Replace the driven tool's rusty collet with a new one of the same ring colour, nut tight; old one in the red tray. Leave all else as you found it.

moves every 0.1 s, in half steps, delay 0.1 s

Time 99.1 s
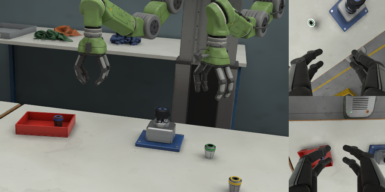C517 R461593602500600500598500480031t518477647i518524647m482523647r482477647e504553662 L560592580500600500440500580075t518545646i518455647m482454647r482545646e603543643

hold
hold
hold
hold
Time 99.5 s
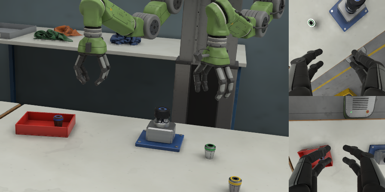C517 R461593602500600500598500480031t518477647i518524647m482523647r482477647e504553662 L560592580500600500440500580075t518545646i518455647m482454647r482545646e603543643

done
